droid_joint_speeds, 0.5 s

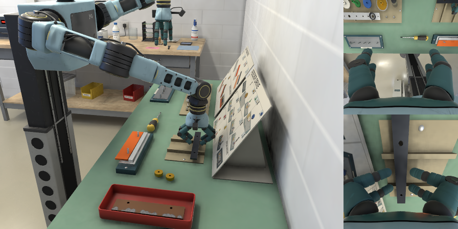R joints 77 11 -110 51 -85 65 41, 564 -102 25, 0 0 -100, -100 -1 0, 30, tips 19 -23 109, 19 23 109, -19 23 109, -19 -23 109. L joints 113 58 -90 121 -69 101 -26, 381 200 355, 0 0 -100, 0 -100 0, 112, tips 19 66 131, 19 -66 131, -19 -66 131, -19 66 131. Torso joints 836. Base. Camera 638 -1050 577, -16 90 -41, 98 18 0

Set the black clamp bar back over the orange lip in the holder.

[-0.02, -0.02, 0.00, -0.04, 0.00, -0.01, -0.02, 0.73, 0.000, 0.000, 0.000, 0.000, 0.000, 0.000, 0.000, 0.000, 0.000, 0.000, 0.000, 0.000, 0.00, 0.00, 0.00, 0.00, 0.00, 0.00, 0.00, 0.00, 0.000, 0.000, 0.000, 0.000, 0.000, 0.000, 0.000, 0.000, 0.000, 0.000, 0.000, 0.000, 0.000, 0.000, 0.000, 0.000]
